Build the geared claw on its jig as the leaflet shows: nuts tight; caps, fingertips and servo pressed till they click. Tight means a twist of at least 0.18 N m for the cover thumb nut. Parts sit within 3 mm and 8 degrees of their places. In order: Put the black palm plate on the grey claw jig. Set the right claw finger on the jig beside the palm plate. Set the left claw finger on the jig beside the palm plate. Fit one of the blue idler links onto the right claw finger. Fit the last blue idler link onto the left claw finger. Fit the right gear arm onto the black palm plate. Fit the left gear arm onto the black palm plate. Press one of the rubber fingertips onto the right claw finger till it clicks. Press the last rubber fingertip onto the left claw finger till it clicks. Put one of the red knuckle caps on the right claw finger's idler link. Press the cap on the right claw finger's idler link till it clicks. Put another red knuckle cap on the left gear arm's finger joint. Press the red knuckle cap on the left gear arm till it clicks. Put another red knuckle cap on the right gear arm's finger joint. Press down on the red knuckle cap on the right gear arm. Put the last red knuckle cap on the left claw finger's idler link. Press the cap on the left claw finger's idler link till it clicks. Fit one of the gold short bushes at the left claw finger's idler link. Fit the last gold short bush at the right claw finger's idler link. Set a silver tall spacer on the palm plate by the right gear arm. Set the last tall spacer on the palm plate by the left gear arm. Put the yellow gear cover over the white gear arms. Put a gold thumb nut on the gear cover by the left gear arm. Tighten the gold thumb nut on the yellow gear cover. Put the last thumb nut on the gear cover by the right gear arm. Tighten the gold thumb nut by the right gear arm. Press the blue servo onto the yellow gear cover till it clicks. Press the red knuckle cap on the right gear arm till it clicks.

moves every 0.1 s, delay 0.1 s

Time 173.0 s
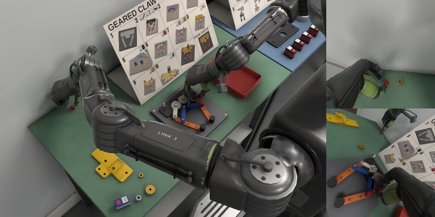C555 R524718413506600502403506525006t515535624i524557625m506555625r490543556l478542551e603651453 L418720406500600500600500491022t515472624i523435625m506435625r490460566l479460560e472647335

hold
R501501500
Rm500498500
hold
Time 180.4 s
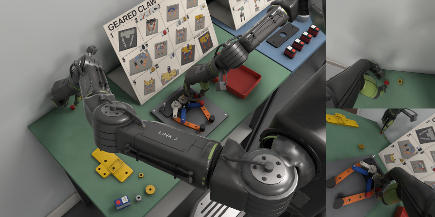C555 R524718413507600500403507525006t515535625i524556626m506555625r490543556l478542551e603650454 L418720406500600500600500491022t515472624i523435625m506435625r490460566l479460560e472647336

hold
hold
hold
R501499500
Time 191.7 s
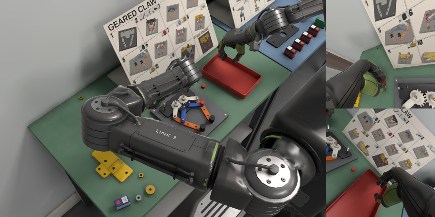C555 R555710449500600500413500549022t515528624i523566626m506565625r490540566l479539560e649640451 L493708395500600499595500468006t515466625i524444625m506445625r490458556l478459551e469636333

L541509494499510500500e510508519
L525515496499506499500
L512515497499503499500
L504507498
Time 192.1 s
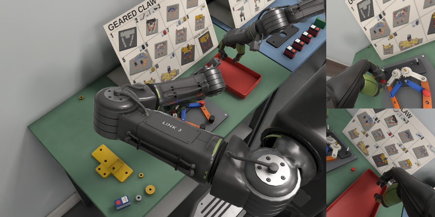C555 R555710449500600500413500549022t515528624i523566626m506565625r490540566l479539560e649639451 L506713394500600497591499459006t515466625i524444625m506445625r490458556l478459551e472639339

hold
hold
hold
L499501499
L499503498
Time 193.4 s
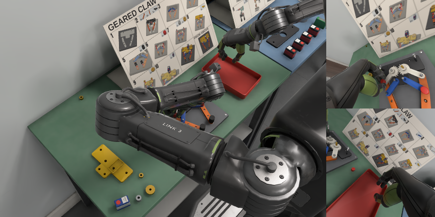C555 R555710449500600500413500549022t515528624i523566626m506565625r490540566l479539560e649639451 L506717394500600497591499458006t514466624i524445625m506445625r490457556l478459551e473642339

L500500498
L500500499
hold
hold
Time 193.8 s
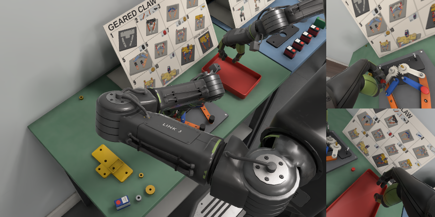C555 R555710449500600500413500549022t515528624i523566626m506565625r490540566l479539560e649639451 L506717394500600497591499458006t514466624i524445625m506445625r490457556l478459551e473642339

Lt500493499i499504499m500504499
Lt500498500i500501500m500501500
Lt500501500i500499500m500499500
Lt500503500i500497500m500497500
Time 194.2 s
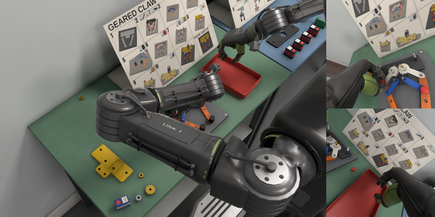C555 R555710449500600500413500549022t515528624i523566626m506565625r490540566l479539560e649639451 L506717394500600497591499458007t514467625i524444626m506444626r490457556l478459551e473642339

Lt500505499i500495499m500495499
Lt501506499i500492499m500491499r500500503l500501502
Lt501502500i500494500m500494500r500501504l500502505
Lr500502507l500501504
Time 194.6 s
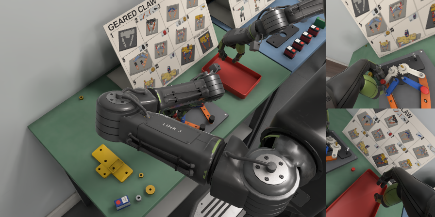C555 R555710449500600500413500549022t515528624i523566626m506565625r490540566l479539560e649639451 L506717394500600497591499458020t514472624i524438625m506437625r490458557l478459552e473642339

L500498499r500501504
L500492499t500499500r500499503l501500502
L501486498r500500502
L503489494r500500502
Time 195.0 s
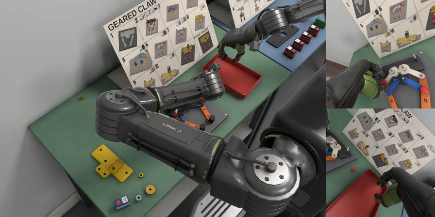C555 R555710449500600500413500549022t515528624i523566626m506565625r490540566l479539560e649639451 L506715394500600497591499458021t515471625i524436625m506435626r490458563l478460557e473642339

L506495490l500500502
L507499489r500500502
L506500491e501499502
L504501495r500501501
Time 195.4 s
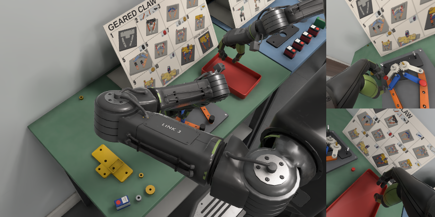C555 R555710449500600500413500549022t515528624i523566626m506565625r490540566l479539560e649639451 L508714390500600497591499458020t515471624i524436625m506435626r490459565l478460559e473641339

L502502498l501501501
L500504498
L500504498
L500505498
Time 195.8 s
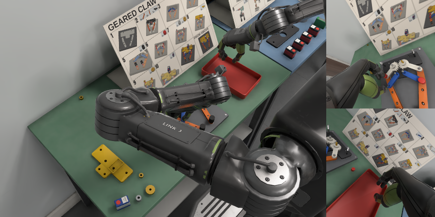C555 R555710449500600500413500549022t515528624i523566626m506565625r490540566l479539560e649639451 L509715390500600497591499458020t515471624i524437625m506435626r490460566l479461560e473641339

L500506498
Li500498501
hold
Li500497502
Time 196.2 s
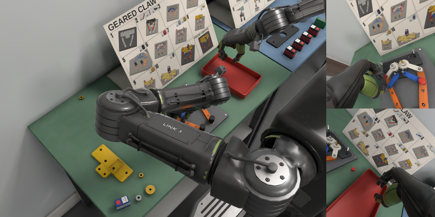C555 R555710449500600500413500549022t515528624i523566626m506565625r490540566l479539560e649640451 L509715390499600498591500458019t515471624i523438624m506435626r490460566l479461560e473642339

Li501496502
L501504497499501499500t500501500i501494502m500499500
L501497496499503499500
L501491494499506499500i501493501
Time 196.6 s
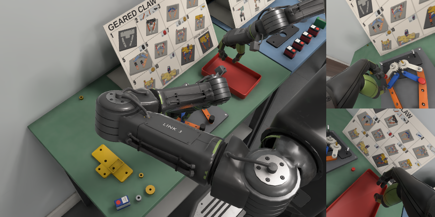C555 R555710449500600500413500549022t515528624i523566626m506565625r490540566l479539560e649640451 L509715390499600498590500457020t515471624i523437625m506435626r490460566l479461560e473642339

L502492489500515499500i500497500
L503496482500525499500i500501499e487486476
L503499478501531500500i500503499e485485469
L504500477501534499500e485486463
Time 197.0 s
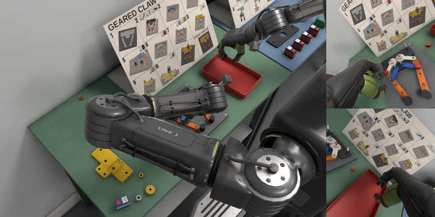C555 R555710449500600500413500549022t515528624i523566626m506565625r490540566l479539560e649640451 L510713383499600498570499429023t515472624i524433625m506434626r490460566l479461560e468636329

L505500477500535499500e486486459
L504499478501534499500e488492453
L504500478501534498500e490504443
L504500478501534498500e493508440
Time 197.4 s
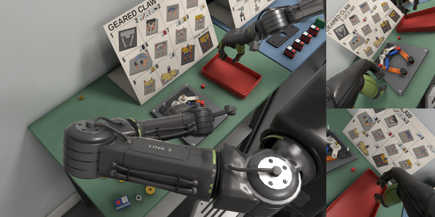C555 R555710449500600500413500549022t515528624i523566626m506565625r490540566l479539560e649640451 L512713374499600499525499403022t515472624i524434625m506434626r490460566l479461560e462633308

L503500478501534499500e498505446
L503501478500535499500e501499456
Re499498501 L503502478500535498500e503494466
L503503480501534498500e502484481
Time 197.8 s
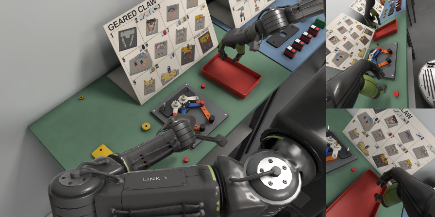C555 R555710449500600500413500549022t515528624i523566626m506565625r490540566l479539560e649639451 L513714365499600499478499403022t515472624i524434625m506434626r490460566l479461560e462634292

Re501503499 L503506482501531499500e501478500
L502507485500529499500e500469520
L500510490500522499500e500475525
L499511495500514500500e500493518
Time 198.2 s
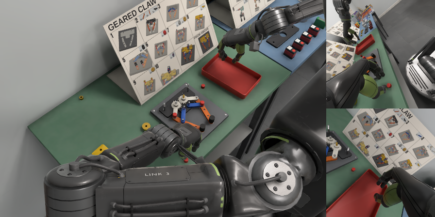C555 R555710449500600500413500549022t515528624i523566626m506565625r490540566l479539560e649640451 L515717358500600500437500423022t515472624i524434625m506434626r490460566l479461560e463625291

L500509496500508500500
hold
hold
L501500499
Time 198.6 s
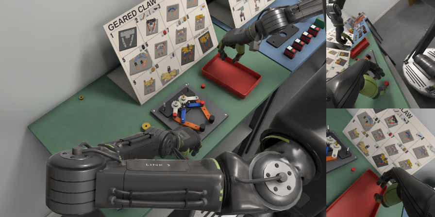C555 R555710449500600500413500549022t515528624i523566626m506565625r490540566l479539560e649640451 L515720357500600500429501429022t515472624i524434625m506434626r490460566l479461560e463623295

hold
hold
L500502499
L500505498499501501500e499509498
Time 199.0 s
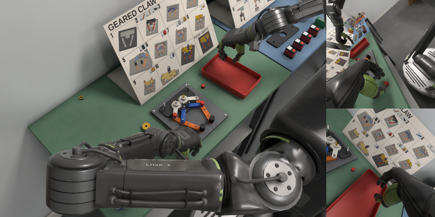C555 R555710449500600500413500549022t515528624i523566626m506565625r490540566l479539560e649640451 L515720357500600500429501429022t515472624i524434625m506434626r490460566l479461560e463623296

L500508498e499513498
L500510498e499514497
L501509499e499513497
L501507499e499511496
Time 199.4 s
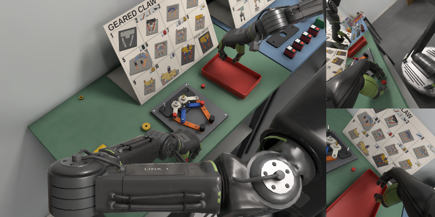C555 R555710449500600500413500549022t515528624i523566626m506565625r490540566l479539560e649640451 L515725357500600499429499430022t515472624i524434625m506434626r490460566l479461560e462629294

L500504499
hold
hold
Lt500495500i500504500m500505500
hold
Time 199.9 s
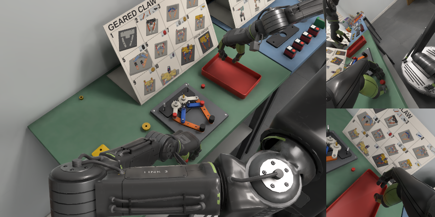C555 R555710449500600500413500549022t515528624i523566626m506565625r490540566l479539560e649640451 L515726357500600499429499430022t515472624i524435625m506435625r490460566l479461560e462631294

Lt500495500i500505500m500505500
Lt500494499i500505500m500505500
Lt500493499i500505500m500505500
Li500505500m500505500
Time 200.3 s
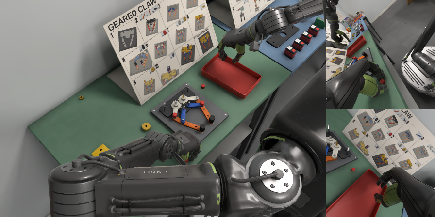C555 R555710449500600500413500549022t515528624i523566626m506565625r490540566l479539560e649640451 L514726357499600499429499430012t515469625i524441625m506442625r490460566l479461560e462631294

Lt500499500i500505500m501500500
Li500505500
Lt500498500m500501500
Lt500493498i499501499m499504499l500500499
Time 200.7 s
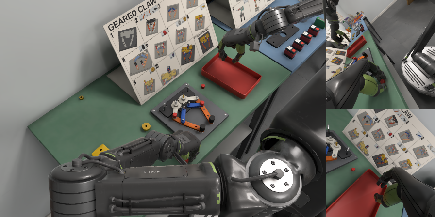C555 R555710449500600500413500549022t515528624i523566626m506565625r490540566l479539560e649640451 L515726357500600500429499430008t515467625i525446626m507442625r490460566l479461560e462631294

Lt501489497i498502499m499506498r500500497l500500497
Ll501500497
Lt501490497i499504498m500506498r500500497
Lr500500497l501499497
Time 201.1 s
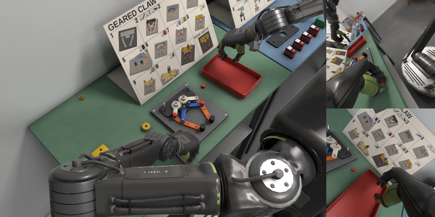C555 R555710449500600500413500549022t515528624i523566626m506565625r490540566l479539560e649640451 L515726357500600500429499430006t515466624i523445626m506443625r490460563l479461557e462631294

hold
Li499504499m500505498r500500497l500500498
Lr500500497l500500498
L500497499
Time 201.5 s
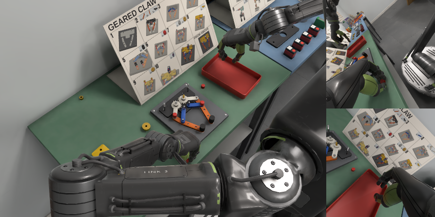C555 R555710449500600500413500549022t515528624i523566626m506565625r490540566l479539560e649640451 L515726357500600500429499430006t516466624i524445625m506444625r490460561l479460554e462631294

L500487499e501498490
L501475502t500491497r500499498l500499499e502499483
L503465509500499500500e502499485
L505464518499498501500e500501497
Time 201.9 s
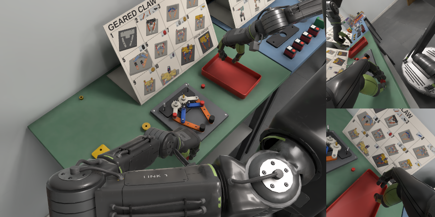C555 R555710449500600500413500549022t515528624i523566626m506565625r490540566l479539560e649640451 L515718358500600499429499430006t516466624i524445626m507444626r490460558l479460552e463630288

L506474530498497502500r499499499l500499499e497505517
L508485540498496501500
L509494545498496501500
L510498546499496502500r500498499
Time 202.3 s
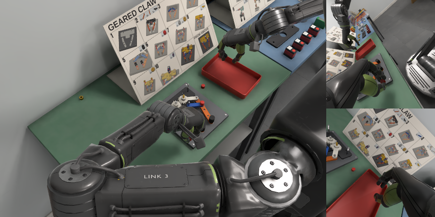C555 R555710449500600500413500550022t515528624i523566626m506565625r490540566l479539560e649640451 L517708373498600497433496426006t516466624i524445626m507444626r490459557l478459551e462631303

L510500546499496502500
L510499545499496502500
L509499545499496502500e512499545
L508501544499496502500e515500543
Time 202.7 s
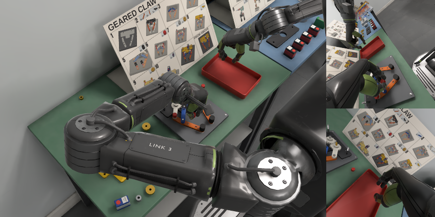C555 R555710449500600500413500549022t515528624i523566626m506565625r490540566l479539560e649640451 L522708393496600493438492422006t516466624i524445626m507444626r490457556l478459551e466631325

L509503544499496501500e518503542
L508507538499497501500
L505511524500498501500
L502512511501498501500
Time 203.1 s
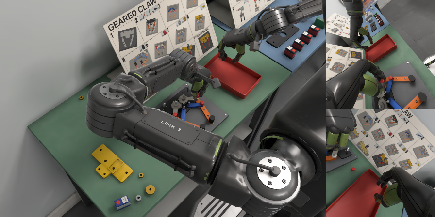C555 R555710449500600500413500549022t515528624i523566626m506565625r490540566l479539560e649640451 L525711411495599490442489420006t516466624i524445626m507444626r490457556l478459551e473634340

L500507503
hold
hold
Lt499491498m499506497
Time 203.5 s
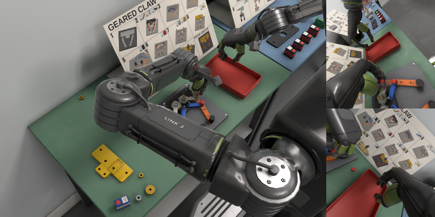C555 R555710449500600500413500549022t515528624i523566626m506565625r490540566l479539560e649640451 L525714413494599491443489419006t516466624i524445626m507444626r490457556l478459551e473635341

hold
hold
hold
L499499499
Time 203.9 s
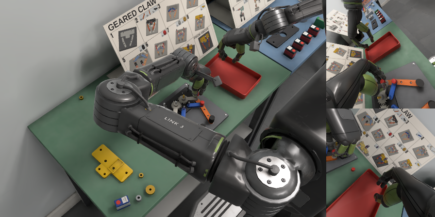C555 R555710449500600500413500549022t515528624i523566626m506565625r490540566l479539560e649640451 L525714413494599491443489419006t515466625i524446625m506444625r490457556l478459551e473635341

hold
hold
L501501498
L502503498
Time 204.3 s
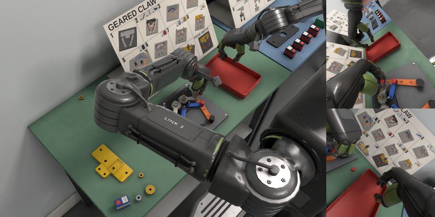C555 R555710449500600500413500549022t515528624i523566626m506565625r490540566l479539560e649640451 L525714413494599491443489419006t515466625i524446625m506444625r490457556l478459551e473635341

L502504498
L500503499
L500502499
L500502499
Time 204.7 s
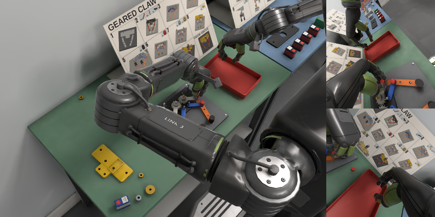C555 R555710449500600500413500549022t515528624i523566626m506565625r490540566l479539560e649640451 L525716413494599491443489419006t515466625i524446625m506444625r490457556l478459551e474636341

L500502499
L500502499
L500502498
L500501498
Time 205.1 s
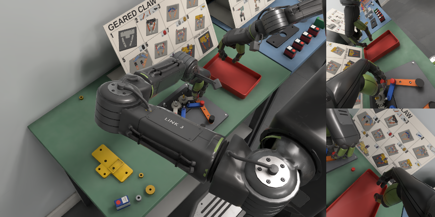C555 R555710449500600500413500549022t515528624i523566626m506565625r490540566l479539560e649640451 L525717413494599491443489419006t515466625i524446625m506444625r490457556l478459551e474637341

L500500499
L500500499
hold
hold
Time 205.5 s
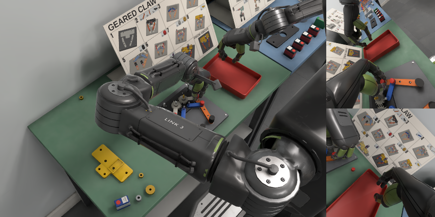C555 R555710449500600500413500549022t515528624i523566626m506565625r490540566l479539560e649640451 L525717413494599491443489419006t515466625i524446625m506444625r490457556l478459551e474637341

Lt500495499i500501500m500503499
Lt500501500i500499500m500501500
Lt500502500i500498500m500498500
Lt500504500i500496500m500496500
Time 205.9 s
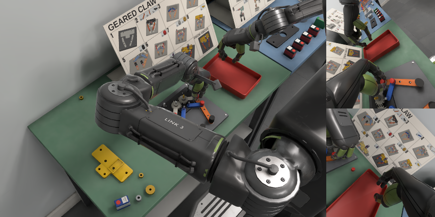C555 R555710449500600500413500549022t515528624i523566626m506565625r490540566l479539560e649640451 L525717413494599491443489419008t515468625i524446625m506444625r490457556l478459551e474637341

Lt500506500i501490500m500492500r500501502l500501501
Lt500504499i500491500m500493500r500503503l501503503
Lt500501499i500494500m500496500r500501505l501502505
Lt500498500r500501503l500501503
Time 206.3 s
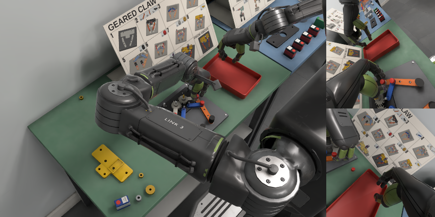C555 R555710449500600500413500549022t515528624i523566626m506565625r490540566l479539560e649640451 L525718413494599491443489419021t515473625i524436625m506436625r490459558l479461553e474637341

L500495499r500500502l500500502
L500488499r500500502l500500502
L500487496r500500502
L499493491r500500502l501500502
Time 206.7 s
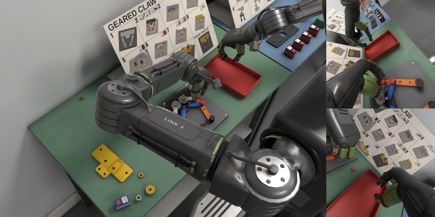C555 R555710449500600500413500549022t515528624i523566626m506565625r490540566l479539560e649640451 L525715413494599491443489419020t515471625i524435625m506436625r490459561l478461556e474636341

L498497488r500500502l501500502
L498499488r500500502e497495495
L499500491r500500502
L500501496l500500501
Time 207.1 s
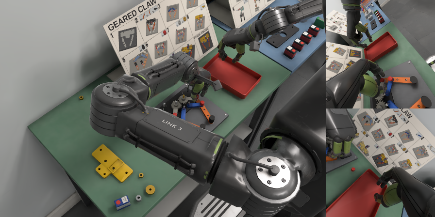C555 R555710449500600500413500549022t515528624i523566626m506565625r490540566l479539560e649640451 L525714409494599491443489419020t515471625i524435625m506436625r490459564l479461559e472633338

L501503498r500501501
L500504498
L500505498
L500505497
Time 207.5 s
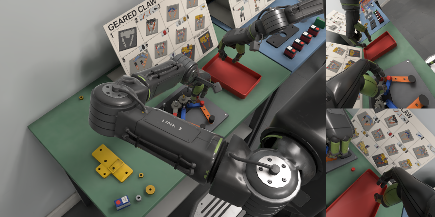C555 R555710449500600500413500549022t515528624i523566626m506565625r490540566l479539560e649640451 L525715409494599492443490419019t515471625i524435625m506438624r490460566l479461560e472634338

L499505497m501496503
L499505497
L499505497499500501500m501495504
Lm501494504
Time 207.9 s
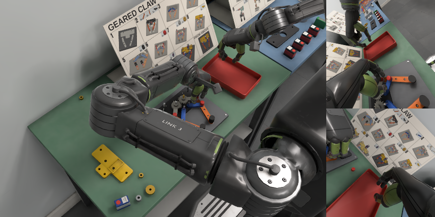C555 R555710449500600500413500549022t515528624i523566626m506565625r490540566l479539560e649640451 L525715409494600492443490419018t515471625i524435625m506439623r490460566l479461560e472635338

Lm501492504
R494500495500499500500 L498498496
R485501488500498500500 L497486496m500491505
R474502480500498500500 L488480495500496500500m500492504
